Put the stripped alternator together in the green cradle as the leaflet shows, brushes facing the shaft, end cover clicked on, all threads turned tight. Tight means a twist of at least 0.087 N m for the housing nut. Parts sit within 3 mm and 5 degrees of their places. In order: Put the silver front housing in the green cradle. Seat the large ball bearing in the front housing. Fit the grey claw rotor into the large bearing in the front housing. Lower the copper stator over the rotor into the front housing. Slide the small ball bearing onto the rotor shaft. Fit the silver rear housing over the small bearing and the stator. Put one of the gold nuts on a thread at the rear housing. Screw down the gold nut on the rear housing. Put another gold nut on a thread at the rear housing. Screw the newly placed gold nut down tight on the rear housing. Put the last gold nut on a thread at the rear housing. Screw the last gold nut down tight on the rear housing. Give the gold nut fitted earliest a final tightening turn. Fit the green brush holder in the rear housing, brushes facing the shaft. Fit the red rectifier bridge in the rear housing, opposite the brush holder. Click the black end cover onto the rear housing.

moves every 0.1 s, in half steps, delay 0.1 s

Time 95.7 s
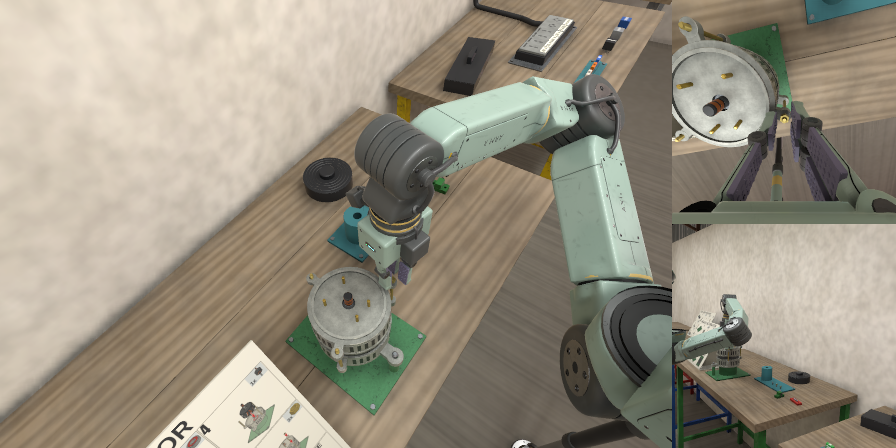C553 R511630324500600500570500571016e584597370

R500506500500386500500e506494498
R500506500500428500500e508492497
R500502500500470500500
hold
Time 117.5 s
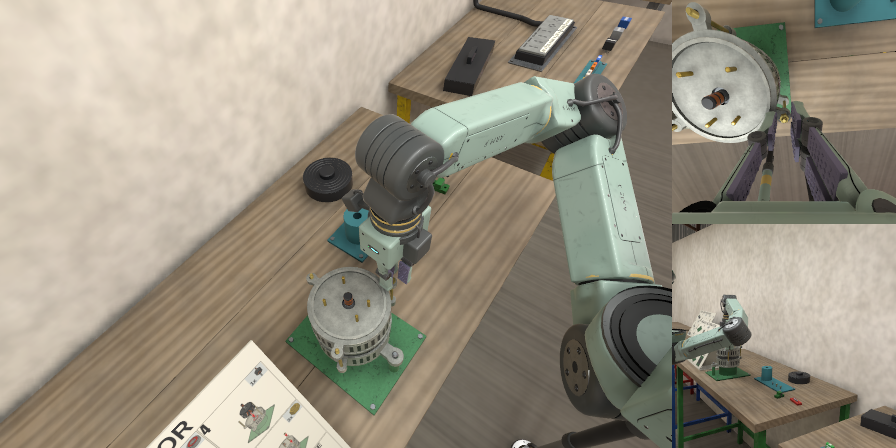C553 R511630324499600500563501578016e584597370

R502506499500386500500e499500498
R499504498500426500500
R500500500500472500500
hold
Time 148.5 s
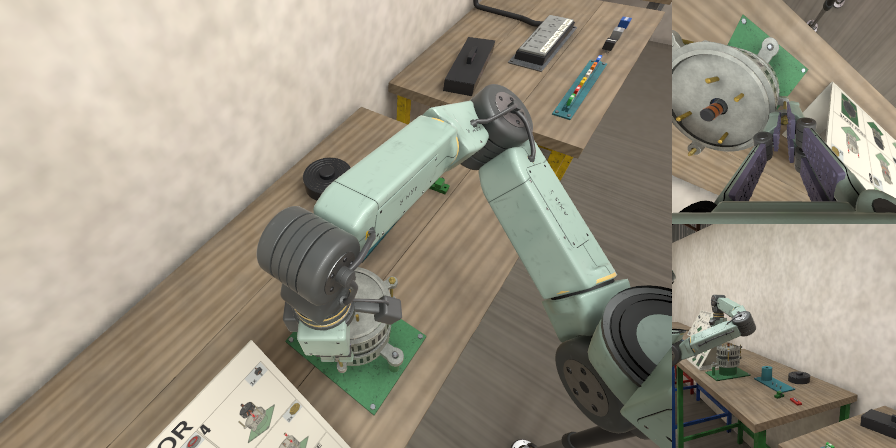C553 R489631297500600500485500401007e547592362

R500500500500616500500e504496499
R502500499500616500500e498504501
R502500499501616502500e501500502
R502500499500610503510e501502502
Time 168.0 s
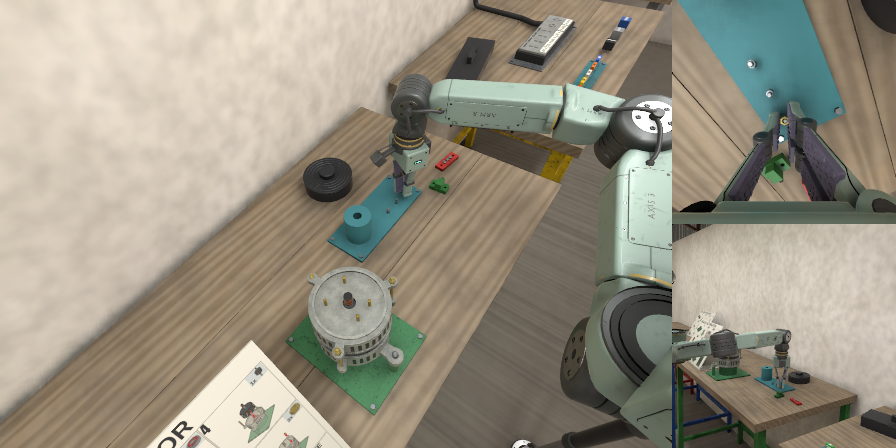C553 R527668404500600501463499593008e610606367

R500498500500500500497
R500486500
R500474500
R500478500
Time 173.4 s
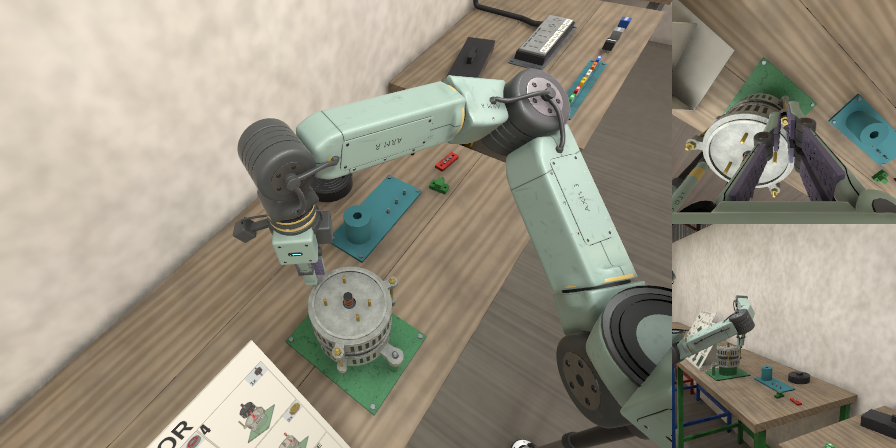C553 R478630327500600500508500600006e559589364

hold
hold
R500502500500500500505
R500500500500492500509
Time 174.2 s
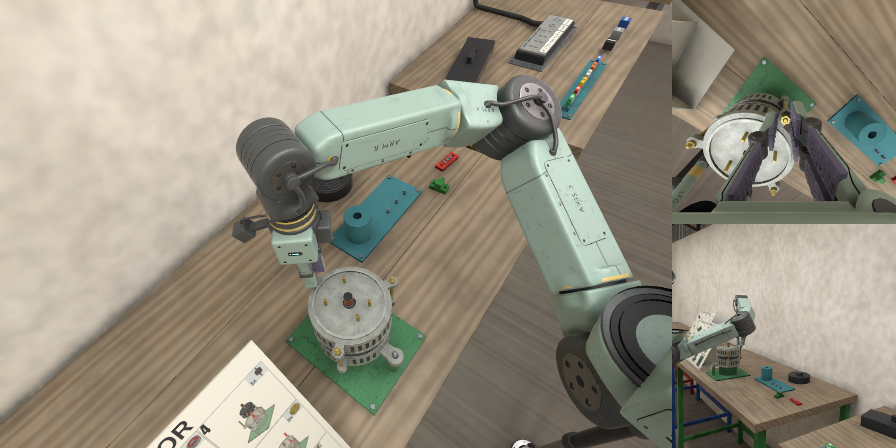C553 R478630327500600500487500599015e557593365

R498500501500380500500e489520506
R500502500500378500500e500500500
R500504500501376502500e501502502
R501508502501378502500e503500500
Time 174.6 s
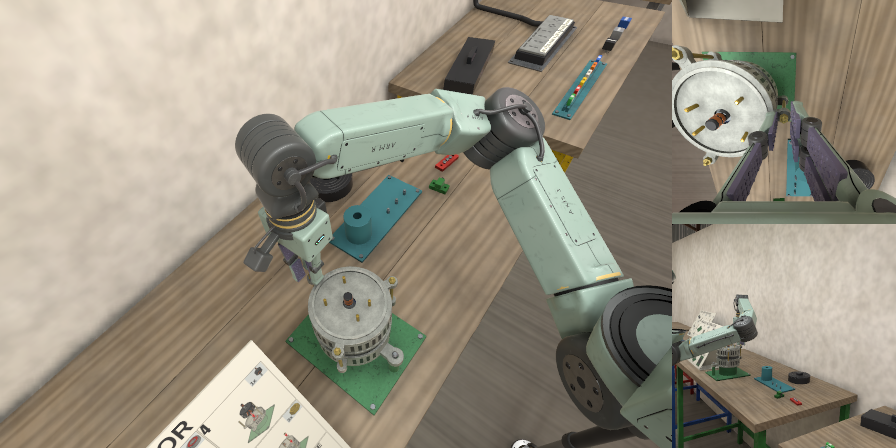C553 R478629328500600499415500553015e555597366

R500508500502376499500e501502502
R501508502502384499485e503500500
R501506502500428500500e501502502
R501502502500472500500
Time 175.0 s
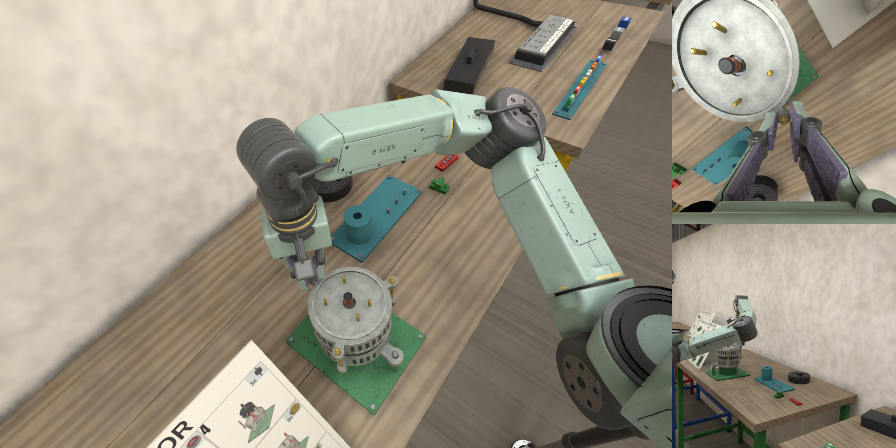C553 R478631328500600500405500470015e555597367

hold
R500500500
hold
hold
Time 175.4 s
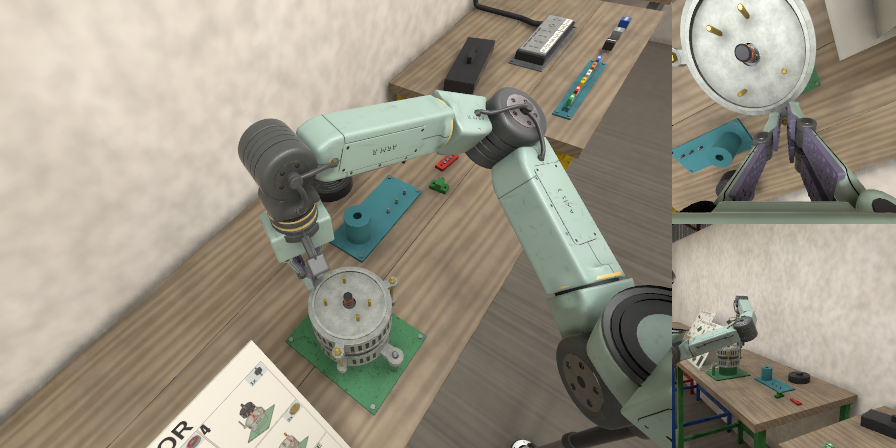C553 R479631328500600500409500458007e555598367

hold
R500500500500508500500
R500500500500550500500
R499500498500594500500
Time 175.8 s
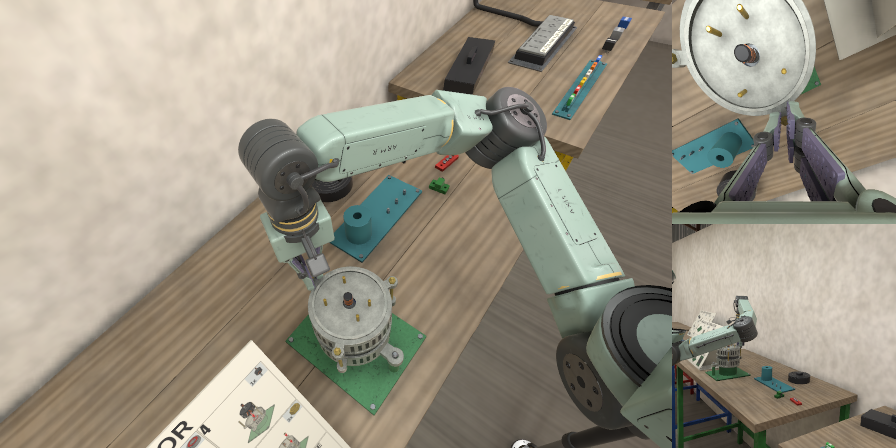C553 R479631328500600500408500460006e556597367

R499500498500616500500
R499500498500618500500e513468488
R499500498500622500500e508480491
R499500498498622501500e500496497
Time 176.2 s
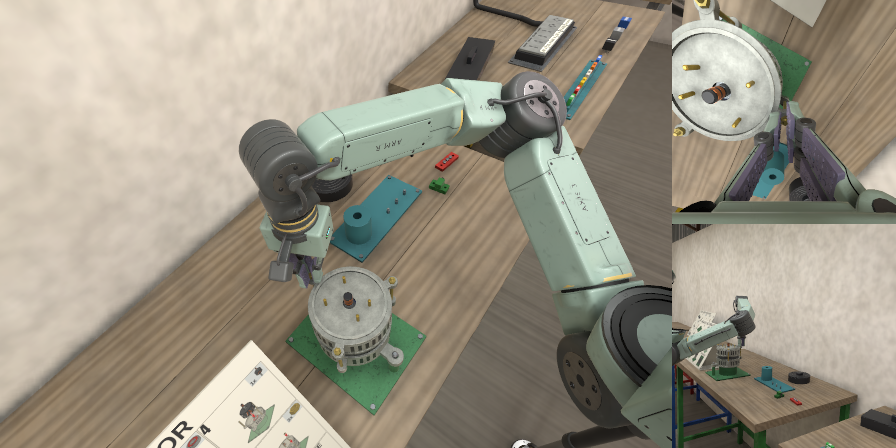C553 R479631328500600500406500534006e559590364

R499500498498622501500e498504501
R497500500498620501500e498502501
R497500500498620501500e498502501
R496500498498620501510e503494498
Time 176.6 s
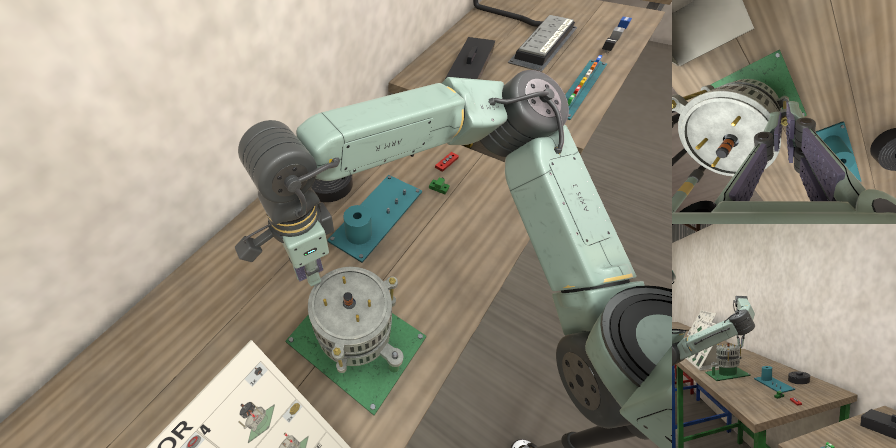C553 R479631328500600500464500593006e559590364

R497500500500574500500
R497500500500520500500
R500494503501458502500
R499490506501408502500
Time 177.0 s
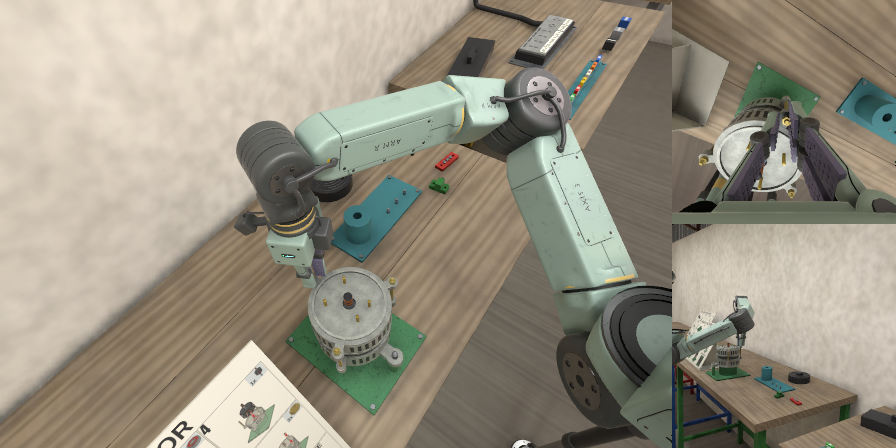C553 R478631327500600500518500598015e559588363

R501490502500382500500
R500496500500378500500
R501500502500380500500e490524507
R501502502500378500500e497508502
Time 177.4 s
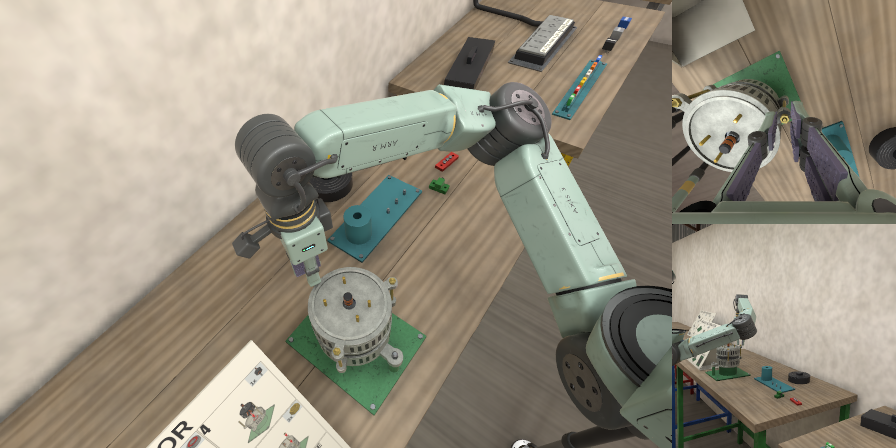C553 R478629328500600500446500584016e555596366

R501504502501376502500e500500500
R500508500501380502500e503500500
R500508500502382499500e498504501
R501508502502386499500e503498500
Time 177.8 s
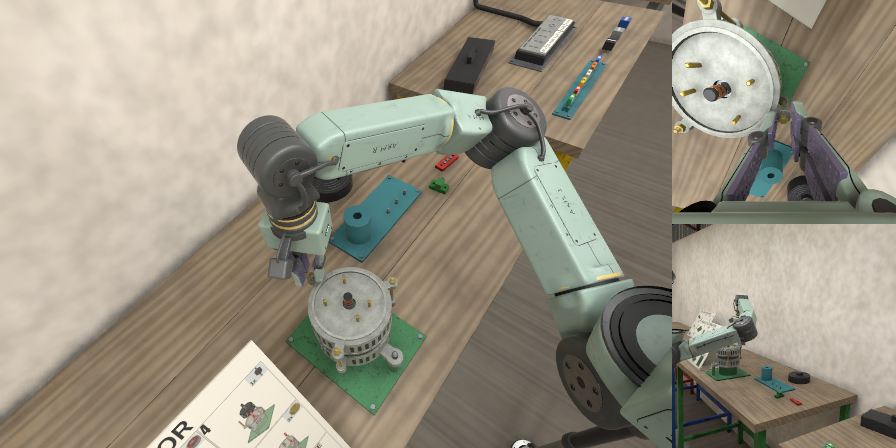C553 R478630328499600500401499512016e555597366

R500506500500426500500e506490498
R500500500500472500500
hold
hold
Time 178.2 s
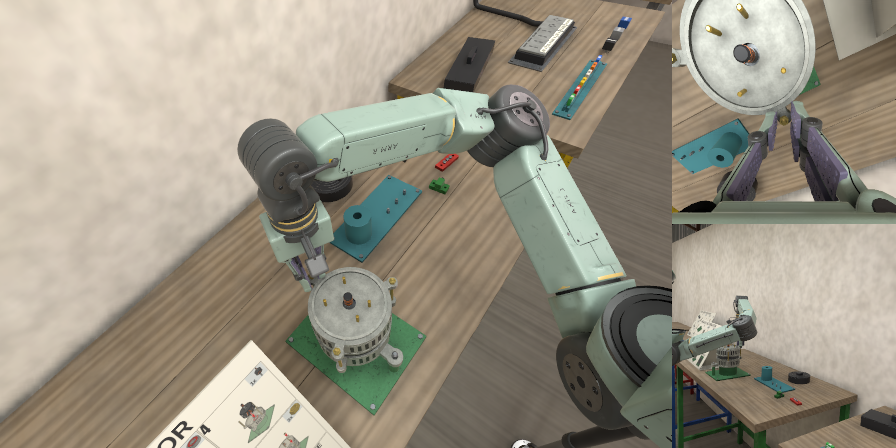C553 R479631328500600500409500459016e556596366

R501502502500502500484
R501502502500510500500
R501502502500548500500
R502502499500592500500
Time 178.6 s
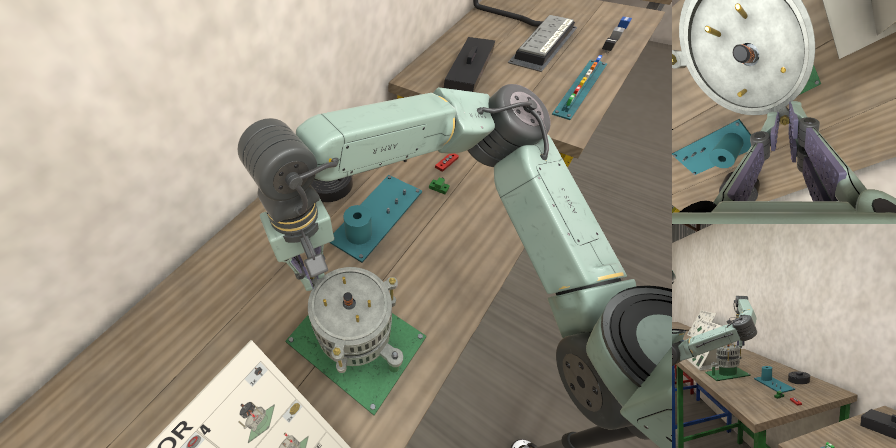C553 R479631328500600500407500464009e556596366

R499502498500618500500
R499502498500620500500e511476492
R499500498500622500500e505492496
R499500498500620500500e502498499
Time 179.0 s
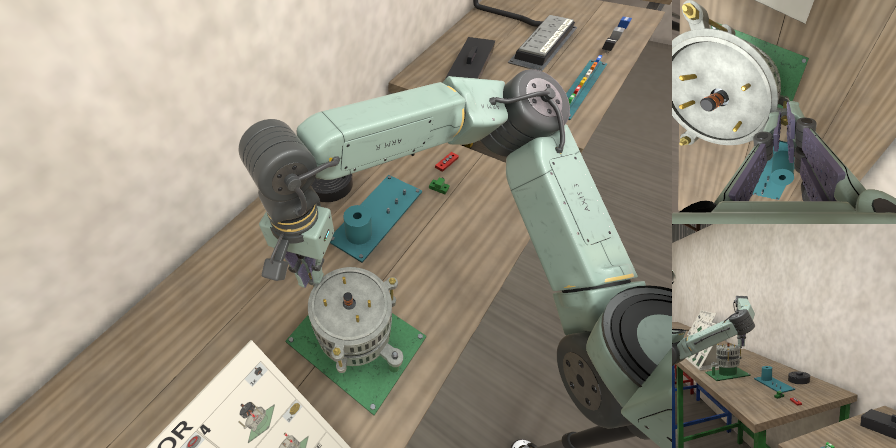C553 R479631328500600500410500544007e559589364

R499500498501622502500e500504503
R497500500501622502500e498502501
R497500500500622503500e502498499
R497500500500616503510e503494498
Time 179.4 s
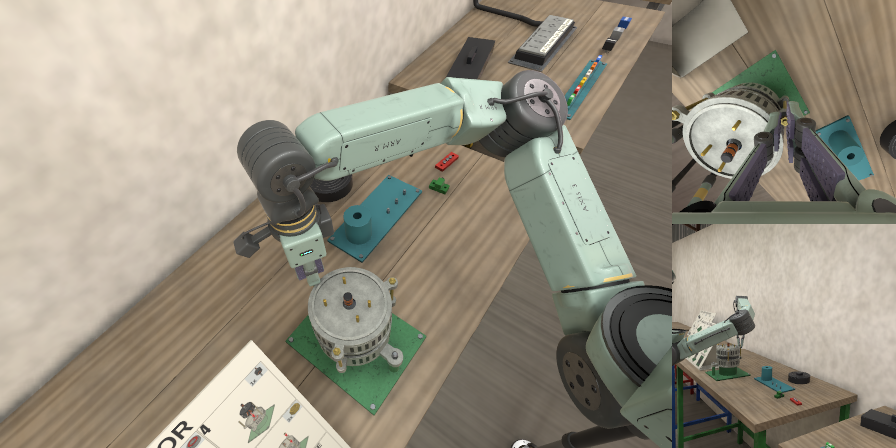C553 R479631327500600500477500597006e559590364

R497500500501572502500
R497500500501522502500
R500494503501458502500
R500490507501408502500e484540515
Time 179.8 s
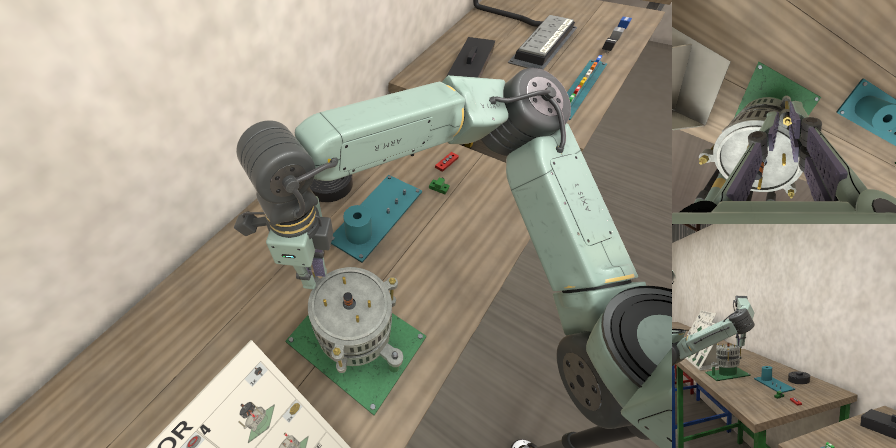C553 R478631327500600499515501599015e559589363

R501490504501382502500
R500498500501378502500e481540512
R500500500502378499500e491516504
R500502500502378499500e500500500
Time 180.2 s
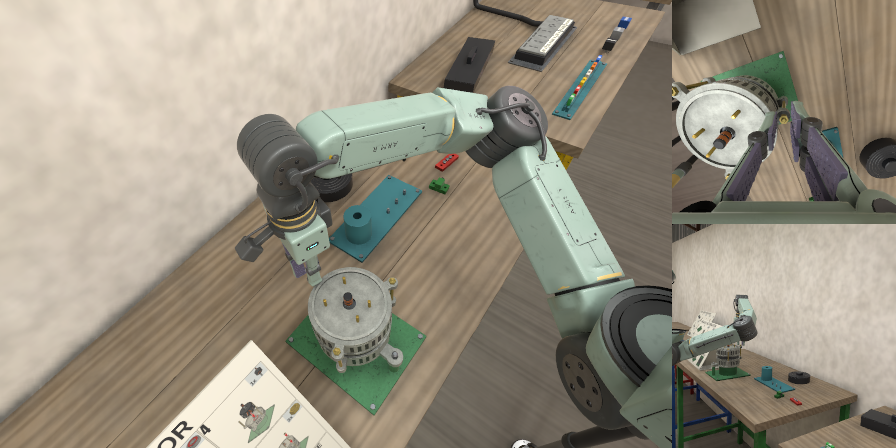C553 R478629328499600499438500578016e556597366

R501504502502376499500e500500500
R501506502500376500500e504502502
R500506500500378500500e502506503
R501508502501386502484e506498501
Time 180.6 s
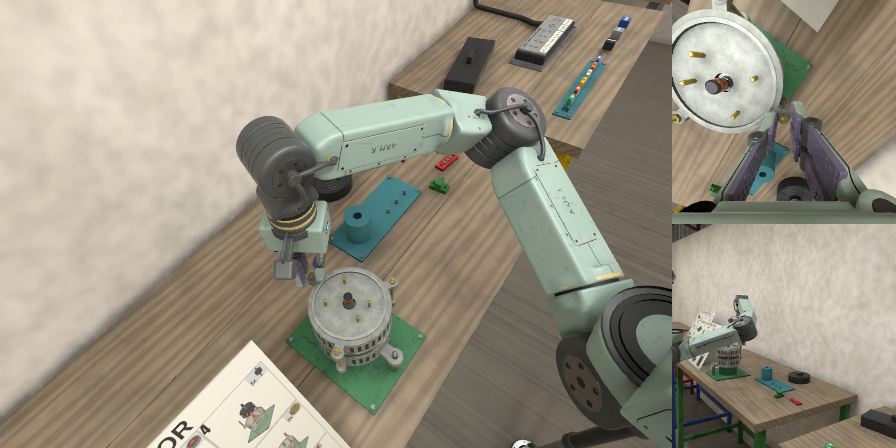C553 R478630328500600500400500500016e555597366

R501504502500430500500e504494499
R501502502500478500500
R502502499500544500500
R502502499500594500500
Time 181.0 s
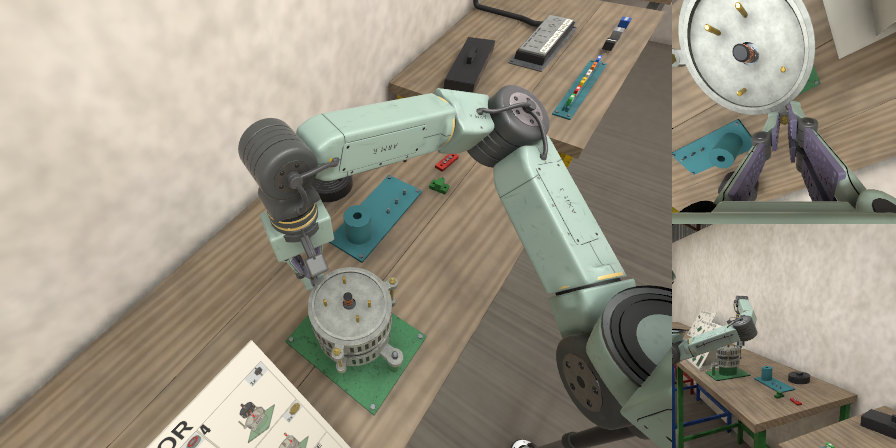C553 R479631328499600500407499464009e556597367

R500502497500616500500
R499502498500620500500e513474490
R499500498500620500500e502492496
R499500498500624500500e499498498
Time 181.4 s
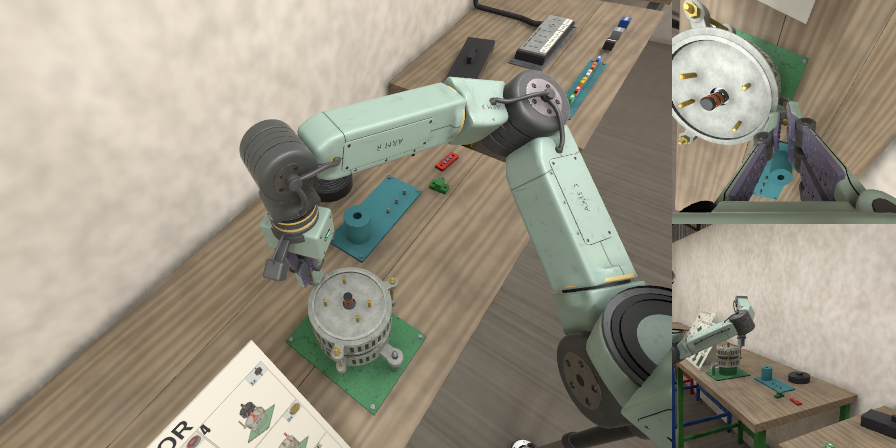C553 R479631328500600500410500544006e559590364

R497500500500622500500e498502501
R497500500500622500500e500494497
R497500500501622502500e502498499
R497500500501612502510e500502500
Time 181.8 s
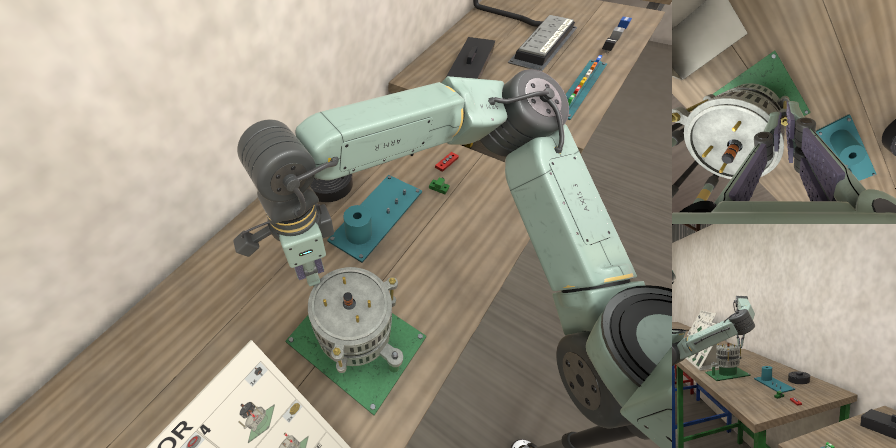C553 R479631327500600499467501594006e559589364

R497500500501572502500
R497500500501522502500
R500496503501456502500
R501492504500406500500
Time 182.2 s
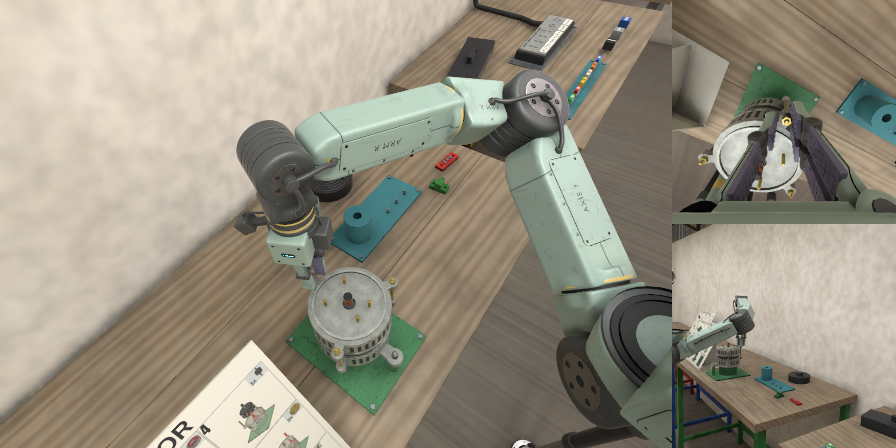C553 R478631327500600500515500599016e559589364

R501492502500384500500
R501496502501380502500e486532511
R501500502501378502500e489520506
R500500500503378500500e497500500
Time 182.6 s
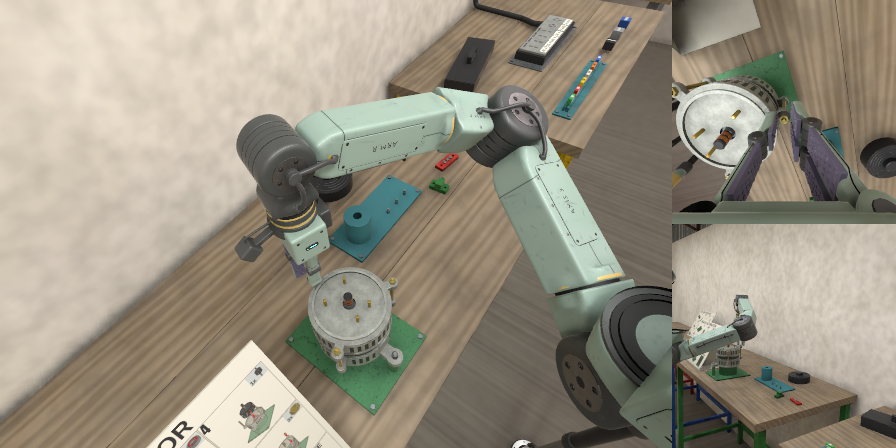C553 R478629328499600500438500578016e556596366

R500504500502378499500e496506501
R500506500502380499500e501502502
R501508502500378500500e500508503
R501508502500386500500e506498501
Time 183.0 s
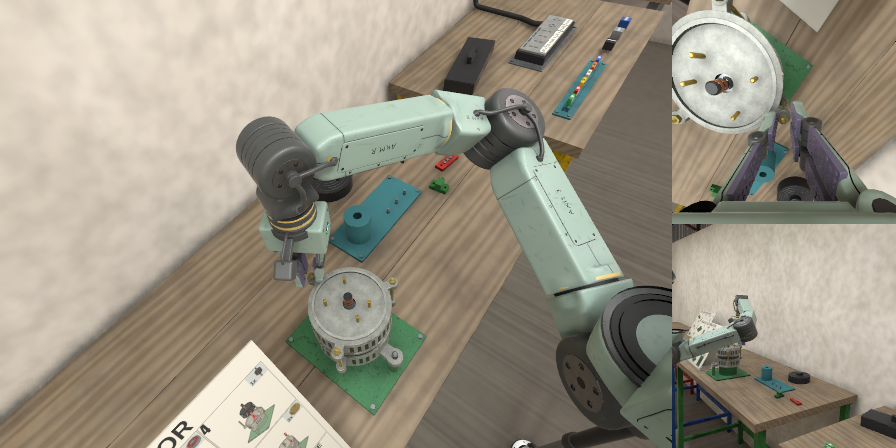C553 R478630328500600500400500502016e555598366

R501504502500426500500e504496499
R500502500500470500500
hold
hold
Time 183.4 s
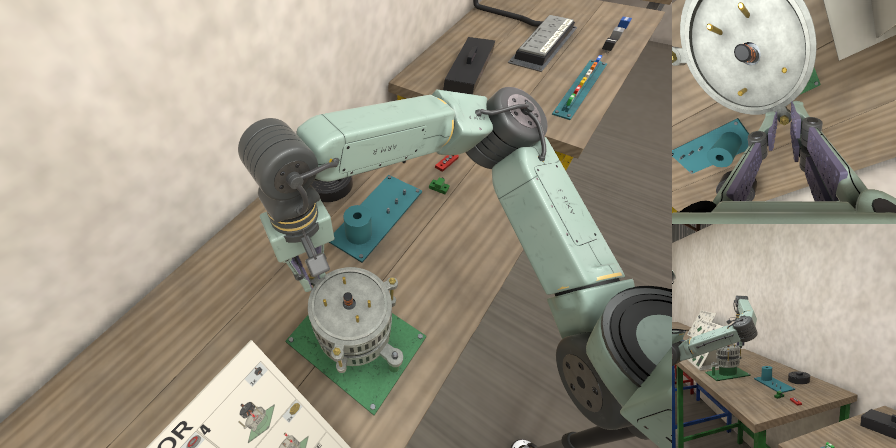C553 R479631328500600499409499459016e556598367

R500502500500500500484
R501502502500508500500
R501502502500550500500
R500502497500594500500
R499502498500618500500
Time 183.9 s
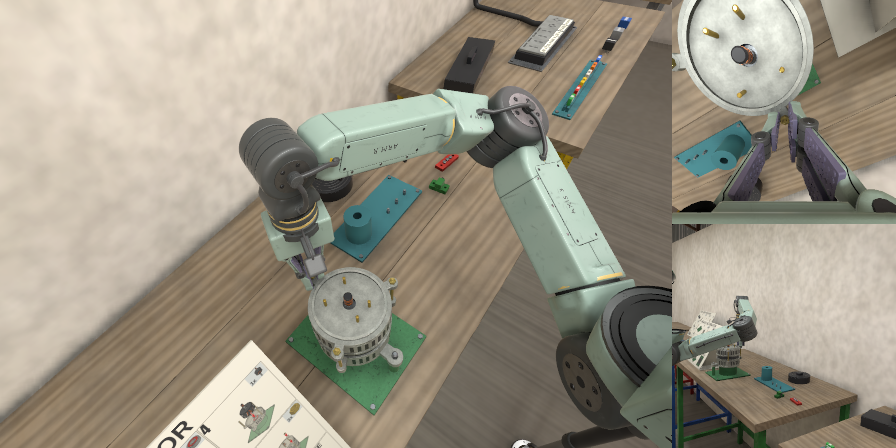C553 R479631328500600499404500471008e556596366

R499502498500620500500e516464488
R499502498500622500500e507482492
R499500498500622500500e499498498
R499500498500624500500e498502501
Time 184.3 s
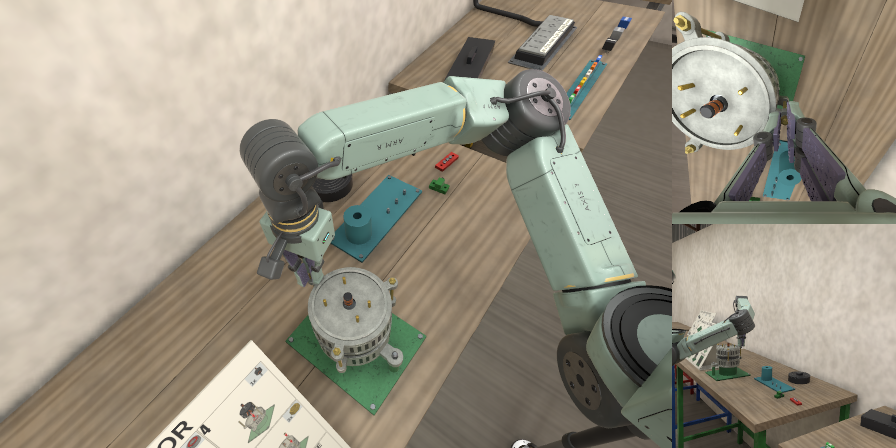C553 R479631328500600500415500553007e559589364

R497500500500624500500e500498500
R497500500498620501500e498504501
R497500500498614501510e503496498
R497500500501572502500
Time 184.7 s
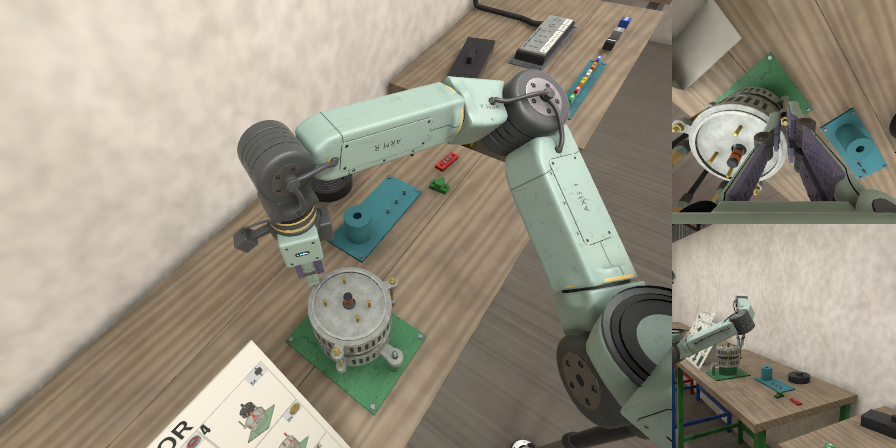C553 R479631327500600500488500599006e559590364

R499500498501522502500
R500496500500456500500
R501492502500408500500
R500492503500382500500
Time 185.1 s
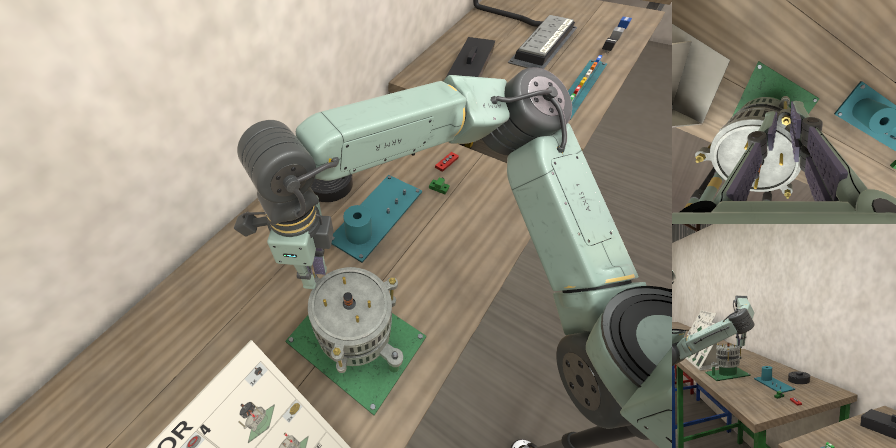C553 R478630327500600500507500600016e559589364

R501496502500380500500
R500500500500380500500e490522507
R500502500501380502500e497508502
R501504502501378502500e500500500
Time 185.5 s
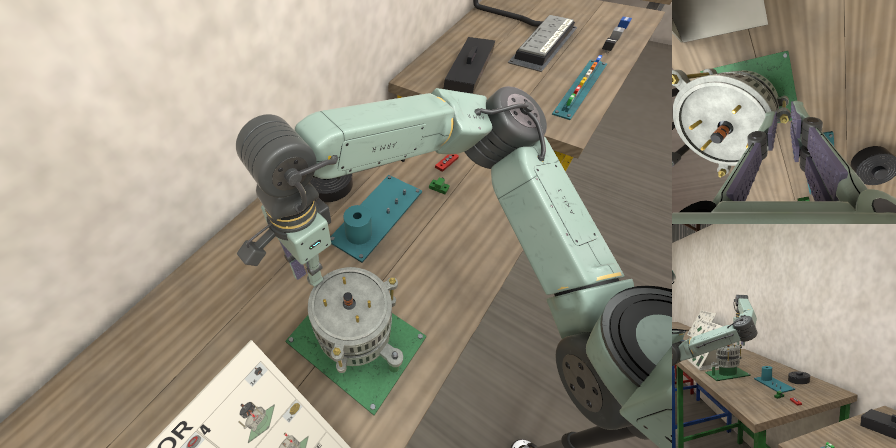C553 R478629328500600499429500571016e555597366

R501506502500380500500e500508503
R501506502502376499500e498504501
R501508502502386499484e498504501
R500506500500426500500e500500500
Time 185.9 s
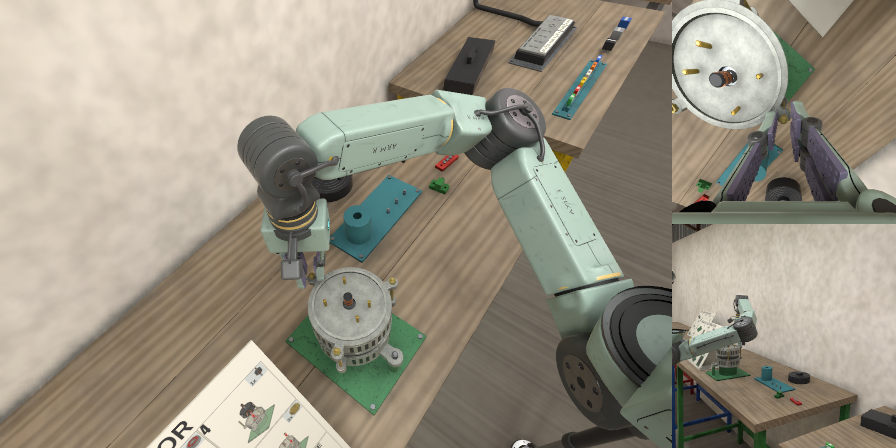C553 R478630328499600500400499491016e555598367

R500502500500482500500
R501502502500544500500
R500502500500592500500
R499502498500616500500
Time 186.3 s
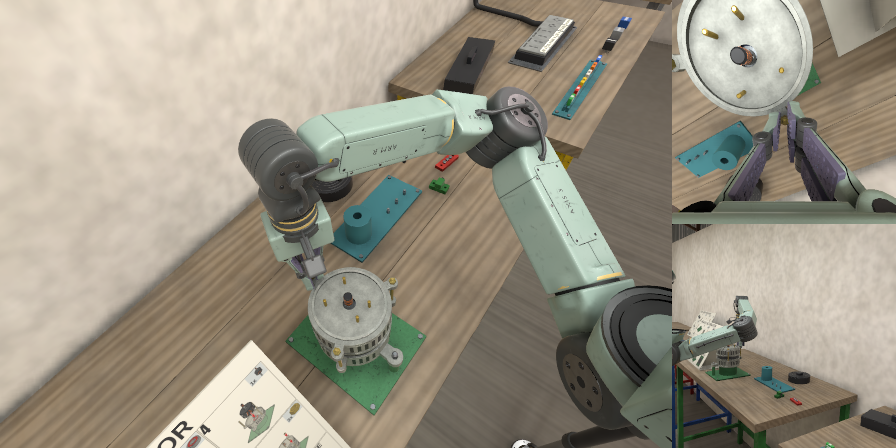C553 R479631328500600500404500472008e556597366

R499502498500622500500
R499500498500624500500e511476492
R499500498500622500500e498504501
R499500498500620500500e498502501
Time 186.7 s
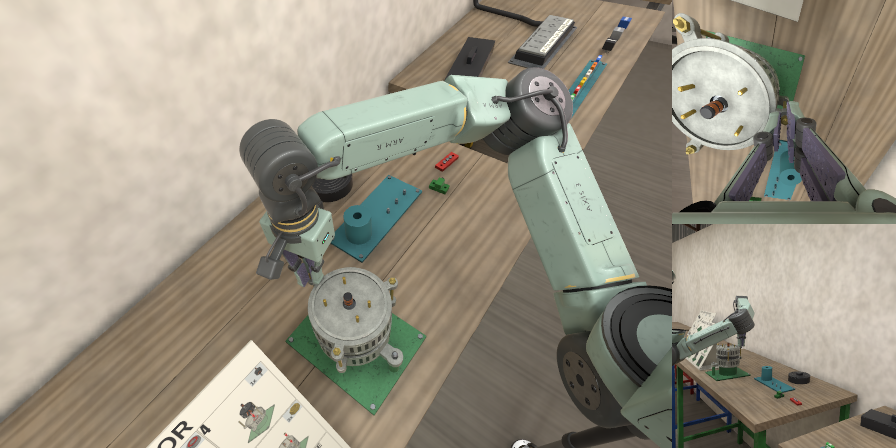C553 R479631328500600500416500554006e560589364

R497500500500620500500e500500500
R497500500501622502500e497506502
R497500500500612503510e500502500
R497500500500574503500
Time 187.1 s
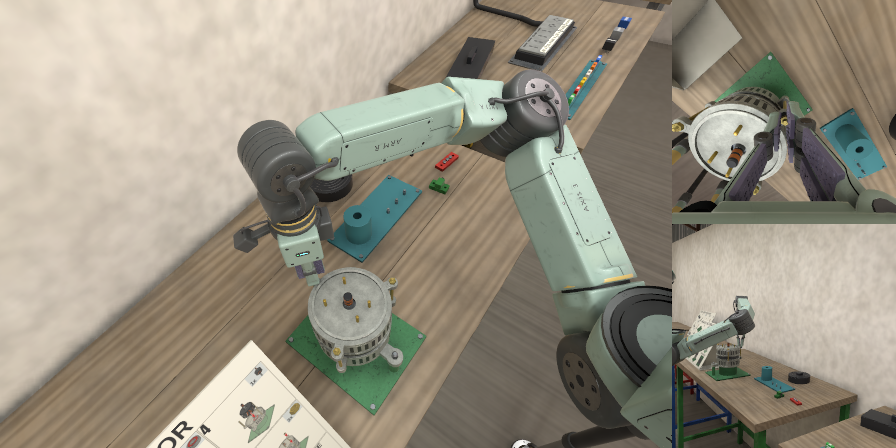C553 R479631327500600500487500599006e559590364

R499500498501522502500
R500496500500458500500
R501492502500406500500
R501492502500384500500
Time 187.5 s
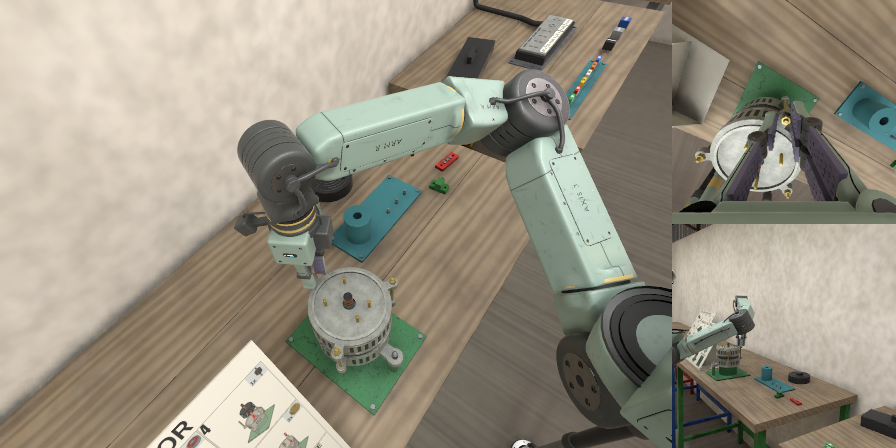C553 R478631327500600500515500599016e558590364

R501496502501378502500
R501500502501378502500e492520506
R500502500502378499500e500498500
R500504500502380499500e499496498
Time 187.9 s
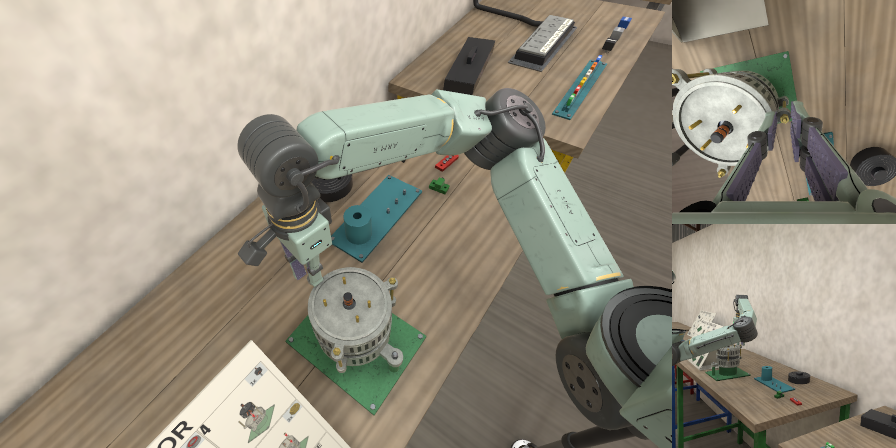C553 R478629328499600499429500570016e555598367

R500506500502376499500e498504501
R500508503500376500500e498512504
R501508504500386500500e506498501
R501506502500428500500e509490498
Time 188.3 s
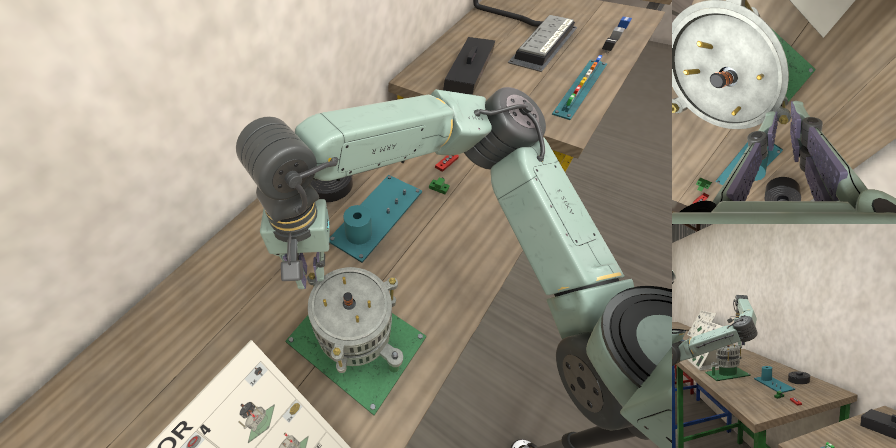C553 R478630328500600500400500490016e555598367

R500502500501470502500
hold
R498502501500500500500
R500502500500502500484
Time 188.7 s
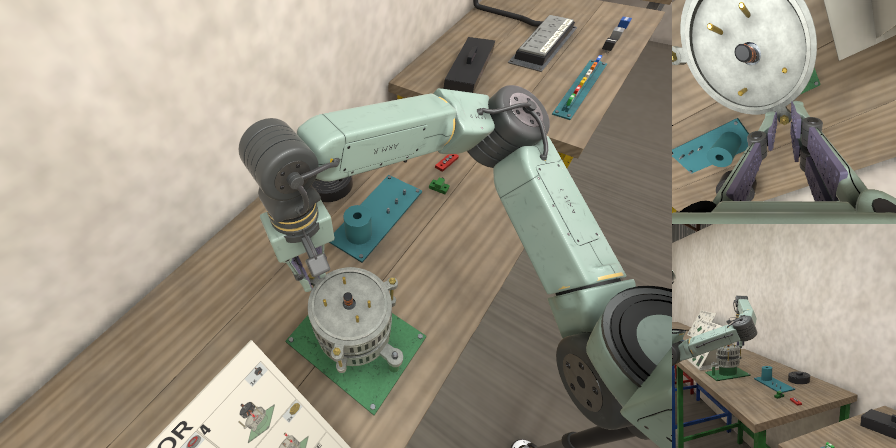C553 R479631328499600500409499458016e556597366

hold
R500502500500508500500
R500502500500548500500
R499502498500594500500
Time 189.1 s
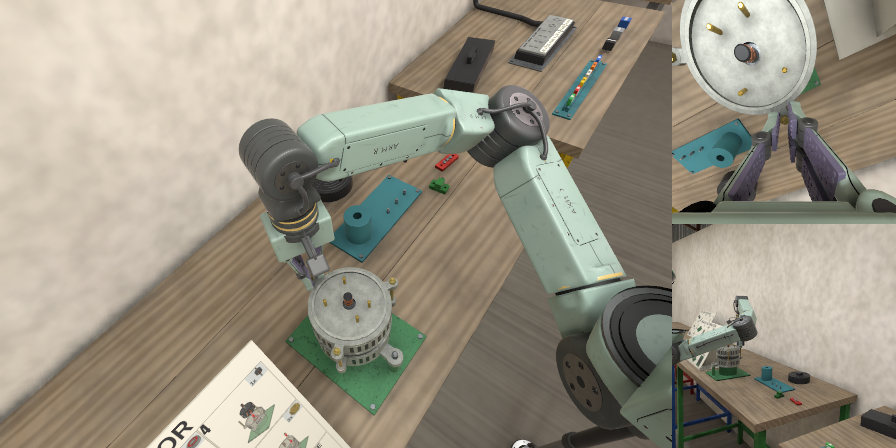C553 R479631328500600500408500461008e556597366

R499502498500618500500
R499502498500622500500e513472490
R499500498500622500500e503492498
R499500498498622501500e502498499
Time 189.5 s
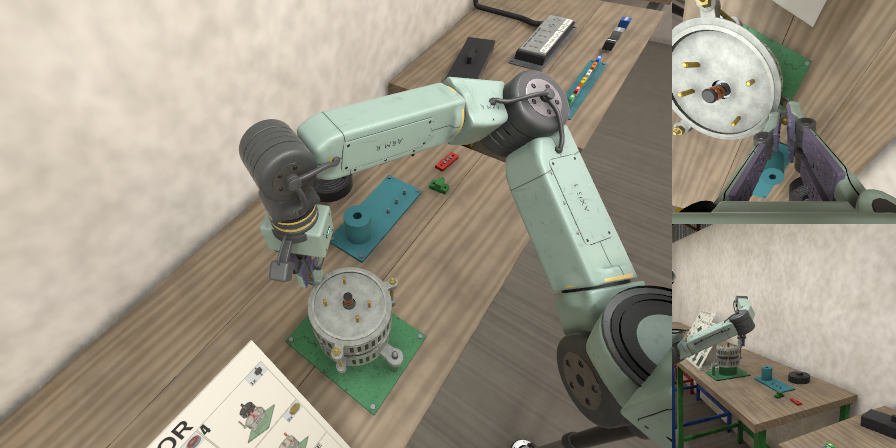C553 R479631328500600500406500534007e559590364

R499500498498622501500e500502500
R497500500500624500500e498502501
R497500500500624500500e498502501
R497500500501614502510e499496498
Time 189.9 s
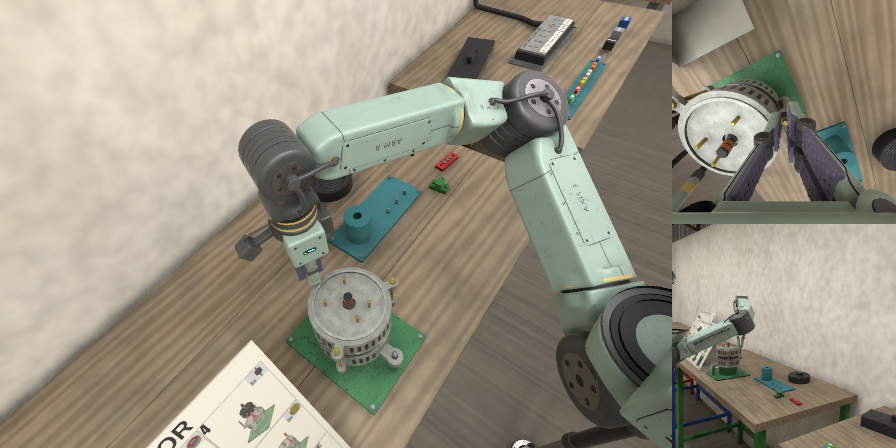C553 R479631328500600499466501594006e559590364

R497500500501572502500
R497500500500522500500
R500496500500456500500
R501494502500406500500
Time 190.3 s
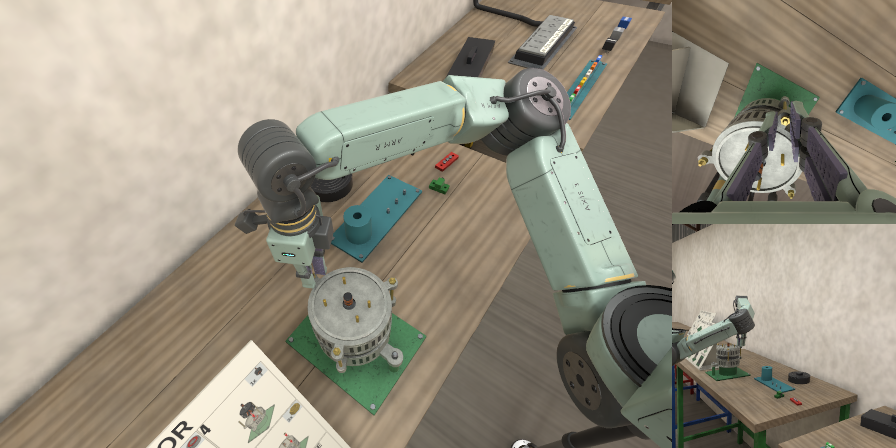C553 R478631327500600500519500598016e559589364

R501494502501384502500
R501496502501380502500
R501500502502378499500e489522506
R500502500502376499500e497502500
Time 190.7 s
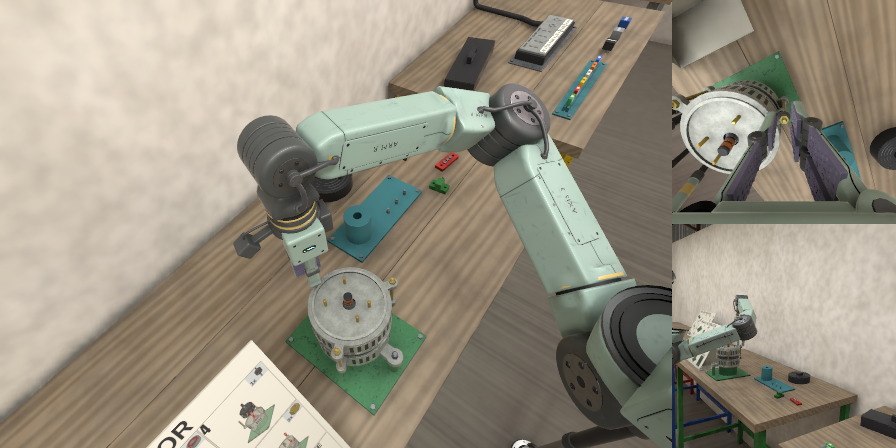C553 R478629328499600500447500585016e555597366

R500504500500380500500e500502500
R500504500500378500500e506498501
R501506502502380499500e501502502
R502508503503386500484e506496501
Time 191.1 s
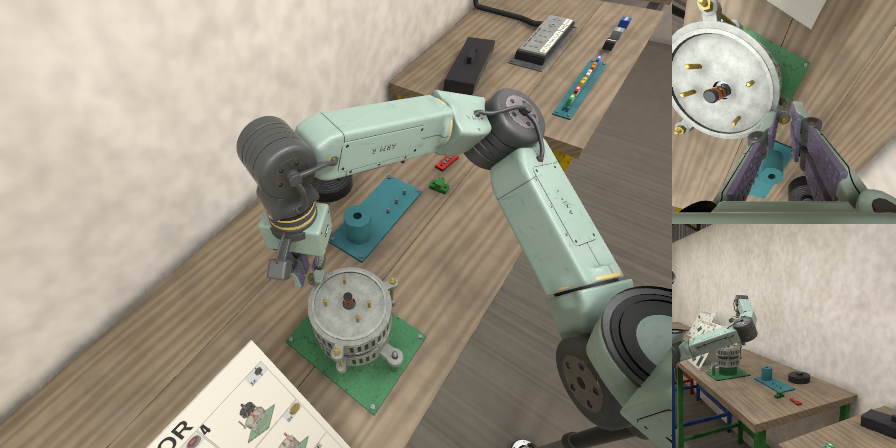C553 R478630327499600499401500512016e555598366

R501506502500428500500e506498501
R501502502500480500500
R500502500500544500500
R499502498500594500500
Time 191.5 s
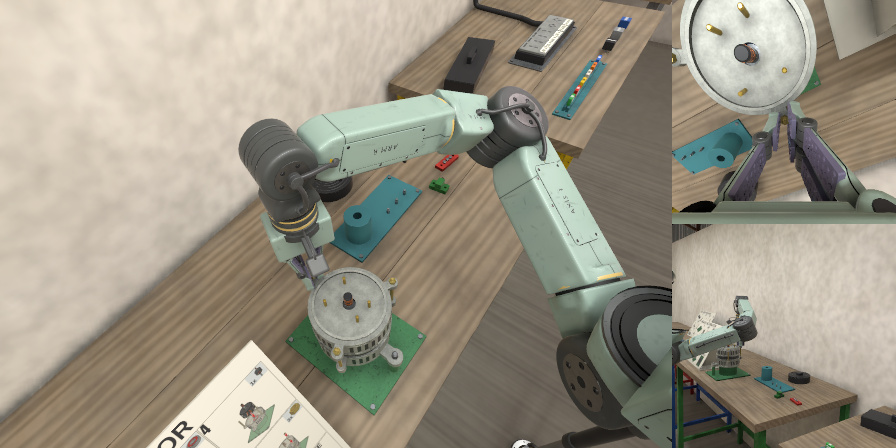C553 R479631328500600500408500461008e556597367

R499502498500618500500
R499502498500622500500e513472490
R499500498500620500500e508484494
R499500498498622501500e503496498
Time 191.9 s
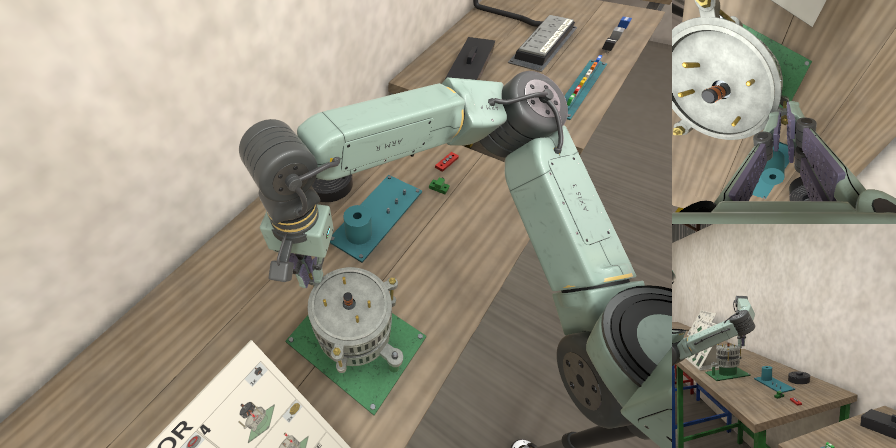C553 R479631328500600500406500534007e559590364

R499500498498622501500e497506502
R497500500500620500500e500500500
R497500500501624502500e497500500
R497500500501614502510
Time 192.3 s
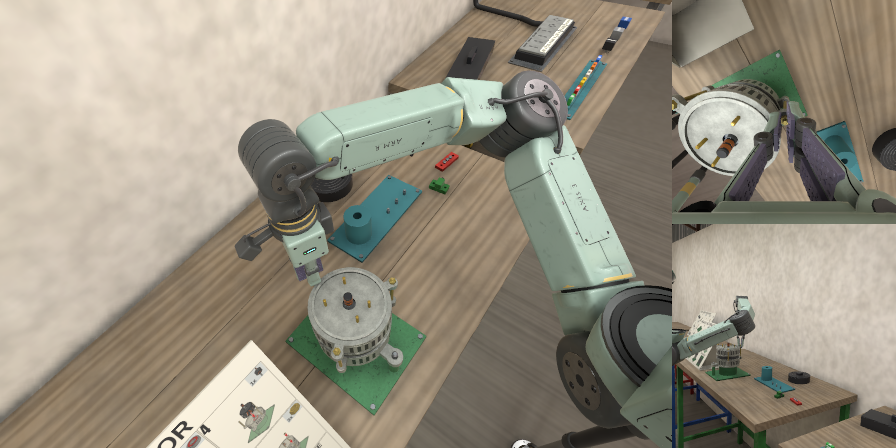C553 R479631328500600499467501594006e559590364

R497500500501576502500
R499500498501520502500
R500496500500456500500
R500494503500406500500
